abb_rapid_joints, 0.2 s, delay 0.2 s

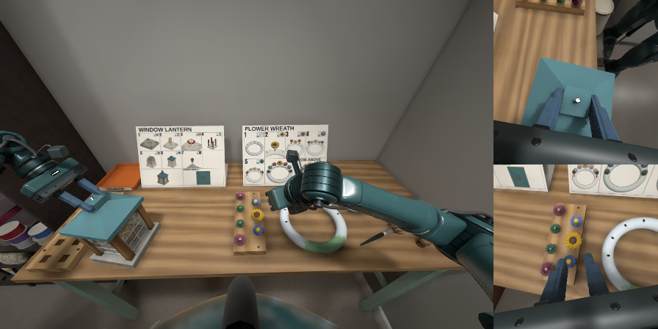R joints 56 41 -62 131 -137 91 56, 430 -98 228, 52 19 -83, 35 -94 0, 25. L joints 52 70 -44 74 -68 101 -96, 432 424 236, -9 -58 -81, -99 16 0, 36. Torso joints 465. Base. Head -1 38. Camera 116 -2 605, 79 -2 -61, -3 -100 0
T_ROB_R: MoveAbsJ [55.9,40.7,-62.4,131.1,-136.5,90.9,55.6], vmax, fine, tool0;
T_ROB_R: g_MoveTo 25.0;
T_ROB_L: MoveAbsJ [52.4,70.1,-44.4,74.0,-68.2,101.1,-95.8], vmax, fine, tool0;
T_ROB_L: g_MoveTo 35.7;
Set_torso [464.6];
Set_base [0.0,0.0,0.0];
Set_head [-1.5,37.9];

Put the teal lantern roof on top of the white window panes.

T_ROB_R: MoveAbsJ [55.8,40.7,-62.4,131.2,-136.5,90.8,55.7], vmax, fine, tool0;
T_ROB_L: MoveAbsJ [51.2,69.8,-44.7,73.7,-68.5,100.0,-97.1], vmax, fine, tool0;
T_ROB_L: g_MoveTo 24.4;
Set_base [0.1,0.1,0.0];
Set_head [-1.6,37.9];
